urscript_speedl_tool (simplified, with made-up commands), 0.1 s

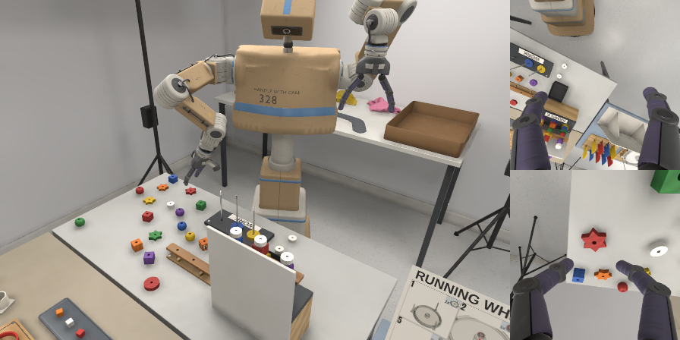R -255 755 1257, -40 90 19, -42 0 -91, 58, tips 0 -37 146, 0 37 147. L 337 346 1003, 0 100 -3, 99 0 -11, 126, tips 0 75 146, 0 -74 147. Base. Camera 1630, 1 49 87, 100 -1 0

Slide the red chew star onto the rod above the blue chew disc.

right: speedl(in_tool([0.011, -0.007, 0.077, -0.19, -0.01, -0.39]), a=5)
right: rq_move(138)
right: set_thumb([0.000, 0.000, 0.000])
right: set_index([0.000, 0.000, 0.000])
left: speedl(in_tool([0.001, -0.004, -0.001, 0.00, 0.00, 0.00]), a=5)
left: rq_move(0)
left: set_thumb([0.000, 0.000, 0.000])
left: set_index([0.000, 0.000, 0.000])
set_base([0.000, 0.000, 0.00])
